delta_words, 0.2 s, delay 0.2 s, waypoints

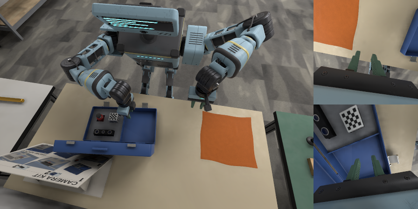R -171 721 356, 0 100 -1, 19 1 98, 32. L 177 648 357, 0 100 0, -98 0 19, 32. Base. Camera 823, -3 87 49, 100 3 0

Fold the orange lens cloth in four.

R right 0 L right 1 tipaway 0 B502528501
